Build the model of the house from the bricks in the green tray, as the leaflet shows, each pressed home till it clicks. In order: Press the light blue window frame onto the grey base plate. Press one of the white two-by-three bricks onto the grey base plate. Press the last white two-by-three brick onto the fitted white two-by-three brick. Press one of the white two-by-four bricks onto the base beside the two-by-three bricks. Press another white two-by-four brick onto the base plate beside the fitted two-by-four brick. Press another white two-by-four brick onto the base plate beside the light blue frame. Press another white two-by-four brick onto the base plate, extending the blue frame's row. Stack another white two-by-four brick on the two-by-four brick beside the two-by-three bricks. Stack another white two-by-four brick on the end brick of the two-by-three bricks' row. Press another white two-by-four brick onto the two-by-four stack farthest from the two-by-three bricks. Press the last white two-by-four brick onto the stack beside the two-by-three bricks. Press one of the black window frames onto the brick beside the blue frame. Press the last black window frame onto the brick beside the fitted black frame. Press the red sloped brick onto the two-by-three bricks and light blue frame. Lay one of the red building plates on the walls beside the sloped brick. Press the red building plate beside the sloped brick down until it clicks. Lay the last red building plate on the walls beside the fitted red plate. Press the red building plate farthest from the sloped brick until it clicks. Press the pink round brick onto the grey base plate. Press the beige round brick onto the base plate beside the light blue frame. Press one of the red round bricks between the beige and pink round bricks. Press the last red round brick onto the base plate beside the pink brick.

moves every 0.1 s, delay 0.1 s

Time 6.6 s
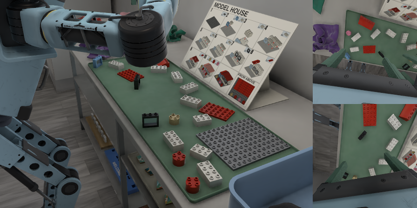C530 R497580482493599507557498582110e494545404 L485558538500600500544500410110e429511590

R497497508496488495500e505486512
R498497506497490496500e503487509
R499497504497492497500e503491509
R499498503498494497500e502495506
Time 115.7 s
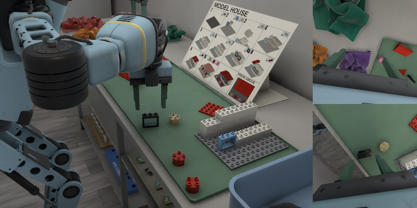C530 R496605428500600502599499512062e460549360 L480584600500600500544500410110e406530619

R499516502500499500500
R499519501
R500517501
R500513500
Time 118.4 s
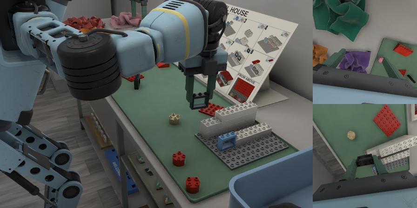C530 R532592417500600502595500530047e473549368 L480584600500600500544500410110e406530619

R551503484499493499500
R545512485499493499500
R537519488499494499500
R525523491
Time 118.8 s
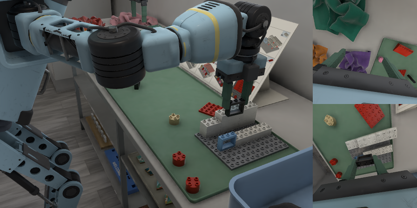C530 R555595410500600502591499542047e486549380 L480584600500600500544500410110e406530619

R514524495499498499500
R506519498
R502512499
R500506500
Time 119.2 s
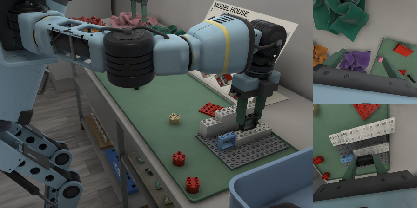C530 R560603408500600501590499544047e487551383 L480584600500600500544500410110e406530619

hold
hold
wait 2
R500503500501500500500
R499506501502500500500
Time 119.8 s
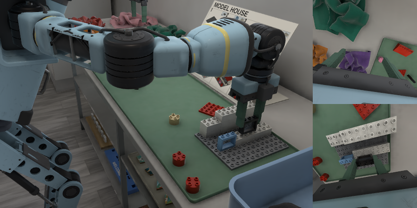C530 R560604408501600501590499544047e487551383 L480584600500600500544500410110e406530619

R499508501
R500507500
R500504501
R499502502
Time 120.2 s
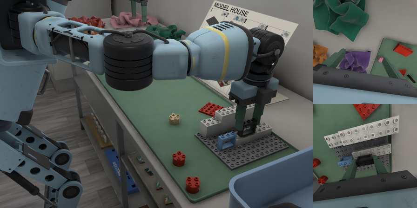C530 R560607408501600503590498544047e487552382 L480584600500600500544500410110e406530619

R499502500
R499502499501500500500
R499505499
R500507501
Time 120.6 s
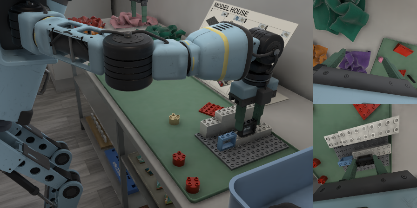C530 R560607408501600503590497544047e487552382 L480584600500600500544500410110e406530619

R500509501
R500509501
hold
hold
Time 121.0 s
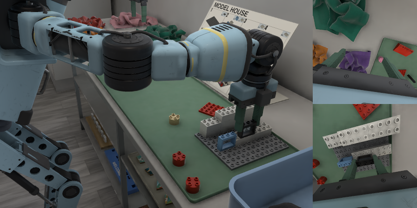C530 R560608408502600503590497544047e487552382 L479584600500600500544500410110e406530619

R500506500
R500504500
R500503500
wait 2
R500502501500499500515
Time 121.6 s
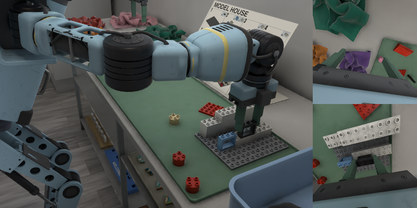C530 R560608408501600503590498544047e487552382 L479584600500600500544500410110e406530619

R500500501
R500496500
R499488501
R494480507500498500500
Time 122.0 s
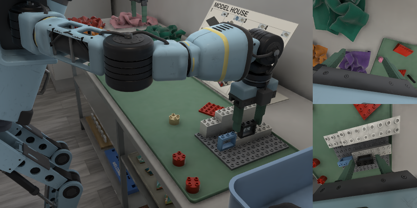C530 R560606409501600503589498545062e487552382 L480584600500600500544500410110e406530619

R487475515500495500500
R477481526500491500500
R468490535500488500500e491495490
R464497540500487500500e494496493
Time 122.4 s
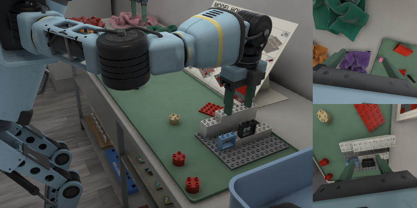C530 R550598419501600503583498556062e484549379 L480584600500600500544500410110e406530619

R463500541500486500500e497497496
R463502541500486500500e499500499
R463501541500486500500
R463501541500486501500
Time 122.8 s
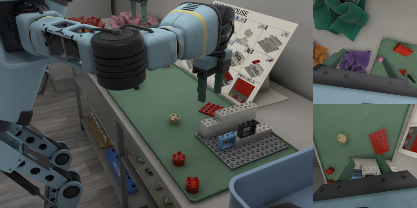C530 R534598437502600502570497572062e483549378 L480584600500600500544500410110e406530619

R463502541500486501500
R463501541501486500500
R463501541501486500500
R464501541500486501500e515498519
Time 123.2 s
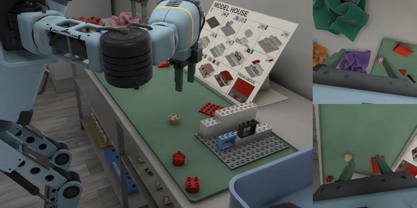C530 R518598455502600502553497585062e488550383 L480584600500600500544500410110e406530619

R464501541500486501500
R464500541500487500500
R463501541500487500500
R463501540500486500500
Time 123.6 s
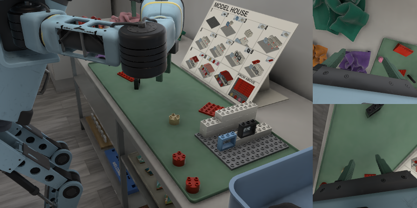C530 R504599470501600502537498593062e494550392 L480584600500600500544500410110e406530619

R464502539500486500500e517499539
R467503537501487500500e514499540
R470505533501489500500e512501536
R476509525500492501500
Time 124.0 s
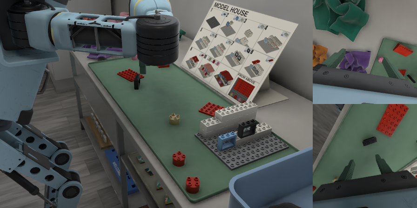C530 R488600489501600502516498599062e502550412 L480584600500600500544500410110e406530619

R483511518500494501500
R491510511500496500500
R496508505
R499504501
